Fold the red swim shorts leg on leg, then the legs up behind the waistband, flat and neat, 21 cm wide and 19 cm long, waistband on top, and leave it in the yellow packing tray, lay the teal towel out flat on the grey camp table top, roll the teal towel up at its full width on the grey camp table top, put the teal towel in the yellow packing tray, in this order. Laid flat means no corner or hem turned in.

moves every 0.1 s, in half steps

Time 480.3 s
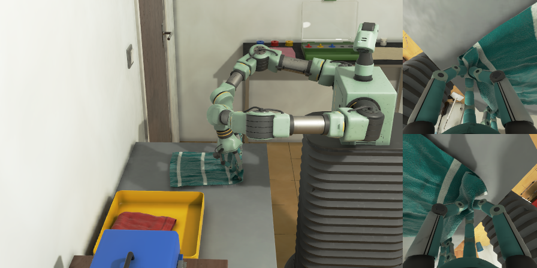C526 R530757730528596500596472496005t500489646i508506647m490505647e557675780 L527757691528596499404528503008t500507645i510492646m487491647e545682633

R482504503501496481500 L489504499497494482500
R480504503500496485500 L489506499498496486500
R478508504501496489500 L487506499499496488500
R476508504501496489500 L487508497499496488500
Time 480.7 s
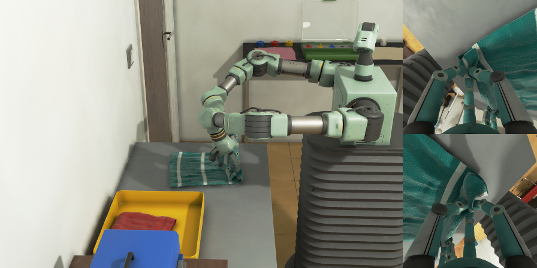C526 R527758730538592500592462498005t500489645i508506647m490505647e554678773 L525758692538593499407538500007t500506645i510491647m487491647e544685638

R476508504501496489500 L485508498499496488500
R478510504499498490500 L485510498499496490500
R481510505500498494500 L487512497500496492500
R483512505 L489512499
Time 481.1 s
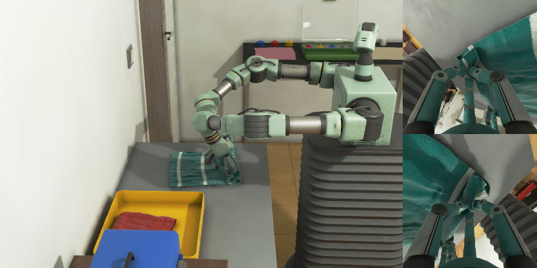C526 R523760730544590501590456500005t500489645i508506647m490505647e553682766 L522760692544590500410544498007t500506645i510491647m487491647e544687643

R485512504 L491512498
R487512506 L491512498
R489510505 L493510498
R493508506 L495508497
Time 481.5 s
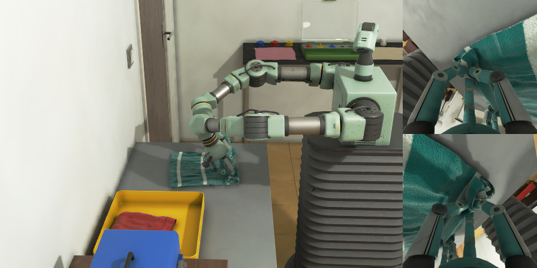C526 R520762730544590501590456500005t500489645i508506647m490505647e552685763 L520763692545589500411545498007t500506645i510491647m487490647e544690645

R497504505
hold
hold
R502496506501500502500t500527482i467480469m535481469 L507494496501500502500t500475482m534522470
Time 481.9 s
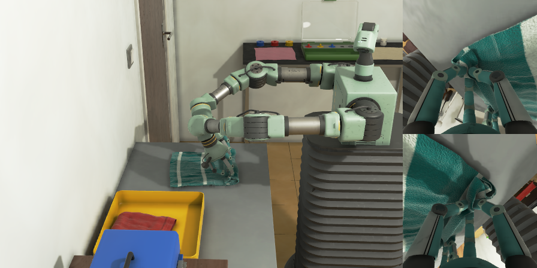C526 R519763730544590501590456500005t500490645i508506647m490505647e552686762 L520763692545589500411545498007t500506645i510491647m487490647e544690646

R502492506499500502500t500517489i477485480m525486480 L510488497501502504500t500485489i477516480m525517480
R502490506499500504500t500497498i499498495m503499495 L508486498t500507498i498504494m504505494
R502492506500500506500t500482501i516507500m486509500 L504488499500500506500t500522501i514495499m489496499
R500492506500500508500t500480501i519509500m483511500 L501490498500498508500t500524502i517492501m487493500
